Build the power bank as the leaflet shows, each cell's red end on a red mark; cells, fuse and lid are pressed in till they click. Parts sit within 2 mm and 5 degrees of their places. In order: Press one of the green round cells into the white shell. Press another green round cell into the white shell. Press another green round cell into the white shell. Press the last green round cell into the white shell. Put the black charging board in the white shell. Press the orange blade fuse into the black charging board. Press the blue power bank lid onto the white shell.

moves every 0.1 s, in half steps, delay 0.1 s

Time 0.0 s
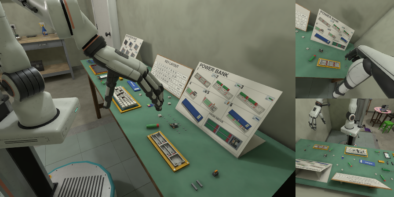C530 R486571362500600501600500507136t521485675i530648677m506649678r482650673l460647646e368478404

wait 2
Ri501500500m501500500r500485502l500497502
Ri503500500m502500500r501441491l502469509
Rm503500500r502417458l509424494
Ri502501500r503434425l510416453
Rr502473438l506450436
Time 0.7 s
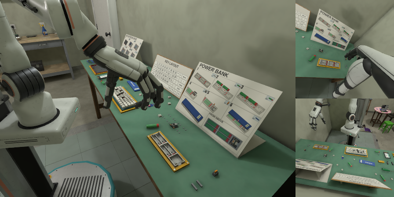C530 R486571362500600501600500507136t521485675i533648677m508649678r484570643l467583648e368478404

Rr501496470l501489454
R500500500l500502481
Ri501499500r500500497l501501494
R501502504500496500500t500506502i500494501m500494500l501501496
R504508511500490500500t500511501i500490500m500488500
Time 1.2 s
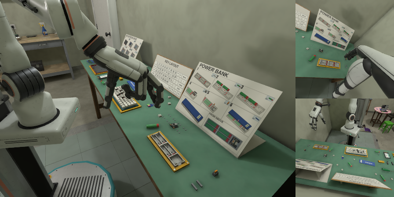C530 R487571362500600501600500508136t521484675i533644678m509649678r485557595l470555586e368478404

R508516521500482500500t500511501i500494499m500488500
R511522528500474500500t500511500i501496498m500488500
R514526534500470500500t500511500i501493499m500488500
R515530540500466500500t500511500i500489500m500488500
R518532542502464500500t500511500i500489500m500488500
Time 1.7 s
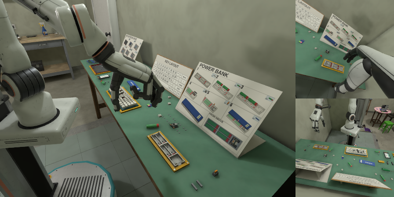C530 R489576370499600500596501529104t522504677i534630678m509628678r486557594l470555585e373478402

R518532542502464500500t500511500i500488500m500488500
R518532542502464500500t500510500i500489500m500488500
R516532542502462500500t500509500i500488500m500488500
R518532542502462500500t500509500i500488500m500488500
R518532543502464500500t500509500i500488500m500488500
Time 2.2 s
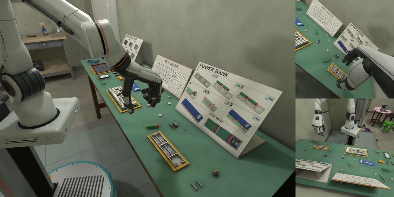C530 R494585381499600500580501561068t522520677i534610678m509608678r485557594l470555585e384479396

R518532543502464500500t500510500i500488500m500495500
R516532542502464500500t500510500i500494500m500495500
R515530540502464500500t500500499i500499500m500498500
R516532542502464500500t500509498i499494499m500492498r500501498l500500498
R516532542500464500500t500502500i500498500m500499500r501500500l501500500
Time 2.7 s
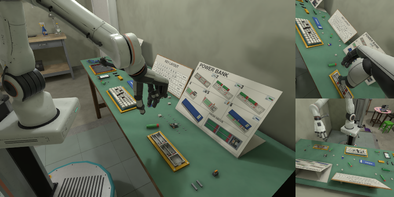C530 R499594393499600500554501584045t522531676i534598678m509597678r486557594l470555584e398482393

R516532542500464500500t500503501r500500501
R518530542502464500500t500502500i500499500m501500500r500500501
R517530540502464500500t500502500i500501500m500501500
R516534542502464500500
R516536542502464500500
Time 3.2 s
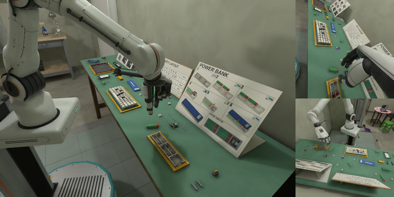C530 R504603404499600499522501598038t522537676i534596678m509596678r486557594l470555584e413488392

R515542538502466500500
R512548532500470500500
R509554525500478500500
R505556517502486498500
R502552510502494498500
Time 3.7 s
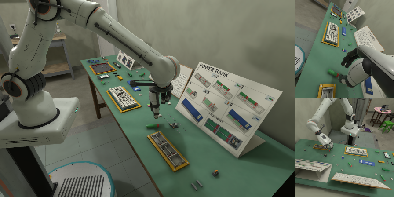C530 R508616413499600500495500600038t522537676i534596678m509597678r486557594l470555584e427497393

R498542502500498500500
R498530498
R498520498
R498508500
R498502500
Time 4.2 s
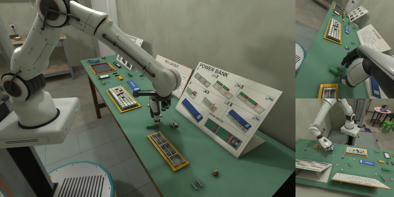C530 R508625414499600500493500600038t522537676i534596678m509597678r486557594l470555584e433502393

hold
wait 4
R498496498
hold
hold
hold
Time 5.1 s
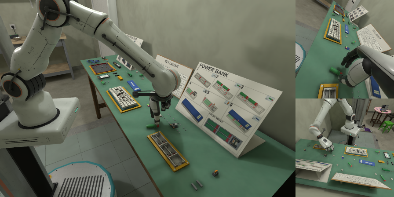C530 R508625414500600500493500600038t522537676i534596678m509597678r486557594l470555584e433502393

R498500500
R496504499500498500500
R493506497
R493508497500496500500
R493510497
R494510499502496498500
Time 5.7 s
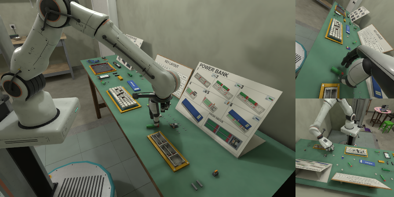C530 R507627413499600500490500600038t522537676i534596678m509597678r486557594l470555584e433502393

R493508497
R493508497500496500500
R493508497
R494508499
R492506499
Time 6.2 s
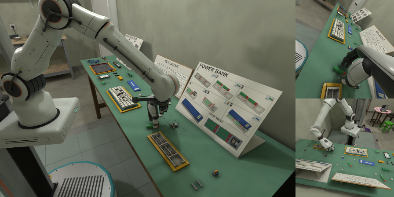C530 R506630413500600500488500599038t522537676i534596678m509597678r486557594l470555584e434503393

R490506500
R490506500
R491506497
R494508499
R496510499
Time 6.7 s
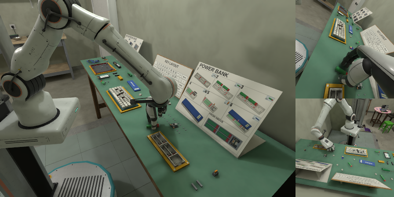C530 R504632413500600500488500599038t522537676i534596678m509597678r486557594l470555584e434503392

R498510500
R500510500
R498498500
hold
hold
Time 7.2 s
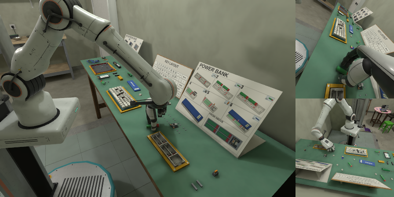C530 R504634413500600500488500599038t522537676i534596678m509597678r486557594l470555584e435504392

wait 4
Rt500504500i500495500m500495500
R500500498
Rt500504500i500494500m500495500
Rt500504500i500494500m500495500
Ri500494500m500495500
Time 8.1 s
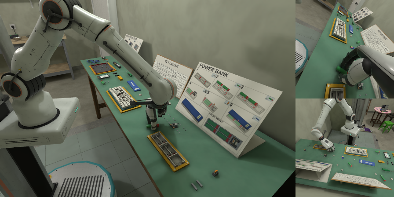C530 R504634413500600500488500599030t522541676i534592678m509592678r486557594l470555584e435504392

Rt499503500i500493499m500495500
Rt499504500i500493499m500495500
Rt500504500i500494500m500495500
R498500500t500504500i500496500m500495500
Rt500500499i500501500m500495500
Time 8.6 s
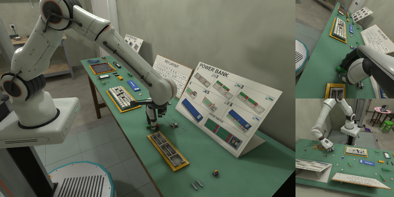C530 R504634412500600500488500599016t521545677i534583678m509583678r486557594l470555584e435504392

Rt500502499i499498499m500500499
Rt500508498i499496499m500499498r500500498l500500499
Rt501513497i499494498m500497498r500500496l500500496
Rt501514497i499493498m500494498r500500496l501500496
Rt502512497r500500496l501501496
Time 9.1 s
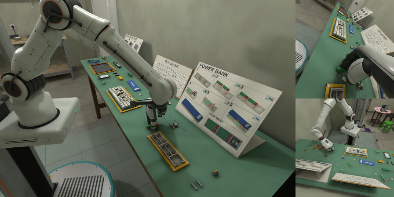C530 R504634413500600500488500599014t521547676i534582678m509582677r486557592l470555583e435504392

Rr500500496l501501496
Rr500501496
Rr500501496l500501497
Rr500501496l500501497
hold
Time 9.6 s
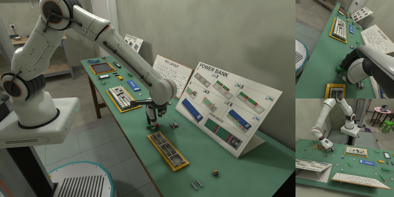C530 R504634413500600500488500599013t521547676i534581678m509582678r486557585l470557577e435504392

Rr499501497l500501497
hold
Rr499502498l500501498
hold
hold
R499488496500502500500r500502499l500501500
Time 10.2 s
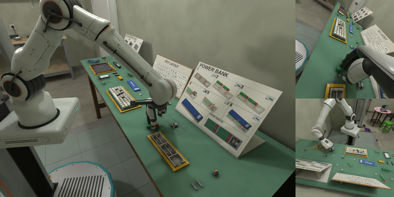C530 R504634413500600500488500599013t521547676i534581678m509582678r486560580l469559572e435504392

R501470494500506500500
R502444489500510500500
R503424485500512500500
R511412474500522500500
R518412456500538500500
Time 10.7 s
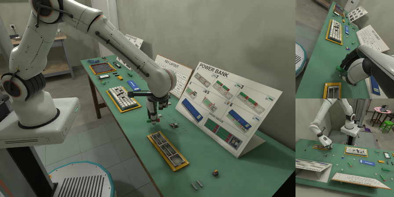C530 R505621410500600500496500600013t521547676i534581678m509582678r486561580l469560572e429499392

R524432441500550500500
R528464430500560500500
R532490427500564500500
R532498427500564498500
R531498425497564496500
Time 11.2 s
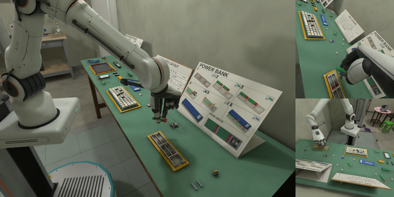C530 R513609393499600501546500589013t521547676i534581678m509582678r486561580l469560572e419493388

R531498425497564496500
R528516432498560498500
R525542438497556496500
R517560456497538496500
R506564479497520496500
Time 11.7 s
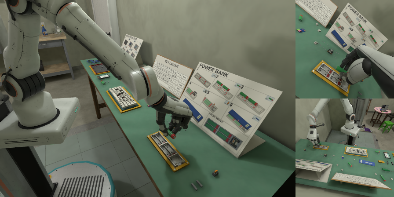C530 R521615375499600501586500551013t521547676i534581678m509582678r486561580l468560572e417492384

R501554494
R498538500
R498520500
R498508500
hold
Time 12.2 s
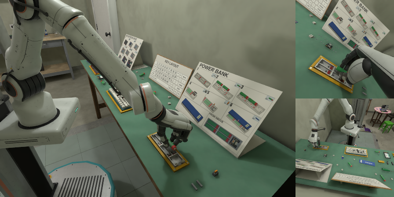C530 R522626373500600500588500547013t521547676i534581678m509582678r486561580l469560572e422495382

hold
hold
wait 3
R498502500
R498508498
R498510498500500502500
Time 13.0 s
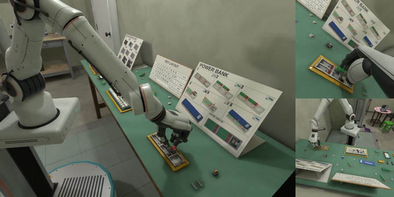C530 R522627373500600500588500547013t521547676i534581678m509582678r486561580l469560572e422496382

R498508498
R498508500
R498510500
R498510500
R498510500
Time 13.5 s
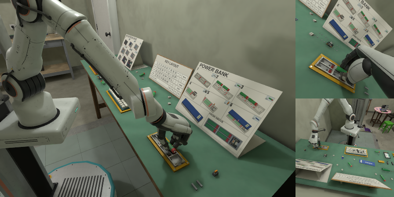C530 R522630373499600500588501547013t521547676i534581678m509582678r486561580l469560572e424497381

R498498500
hold
hold
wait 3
Rt501511497i499495498m499496498
Rt501504499i500498499m500498499
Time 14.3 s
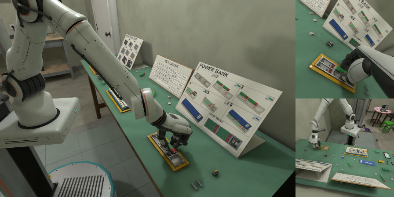C530 R522630373499600500588500547013t522547677i534581678m509581677r486561580l469560572e424497381

Rt500499500i500501500m500501500
Rt500499500i500501500
Rt500499500i500502500m500502500
Rt500498500i500502500m500502500
Rt500496500i500505500m500506500r500499501l500499501
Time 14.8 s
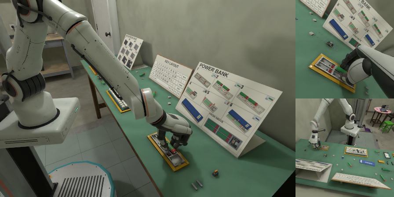C530 R522630373499600500588500547016t522545677i534583678m509583677r486561580l469560572e424497381

Ri500508500m500507500r500497504l501497504
Rt500499500r500499504l502496506
Rr500498509l501499506
R498496500l501499504
R498488500r500500505
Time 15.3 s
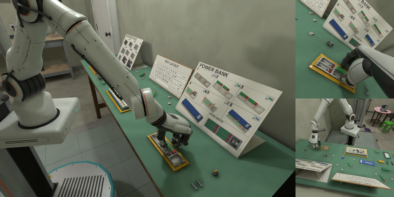C530 R522630373499600500588500547028t521542677i534591678m509590677r486559586l469556578e424497381

R496478501r500500503l500500502
R489476498r500500503l500500502
R481480493l500500502
R474488490r500499502l501500502
R470498489l501500502
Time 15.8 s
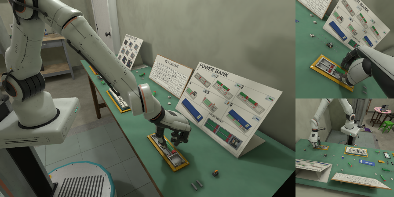C530 R520626372500600500588500547028t521542677i534591678m509590677r486558593l469556582e421495382

R479506494
R491512497
R498516500
R498516500
R496516499i499499500
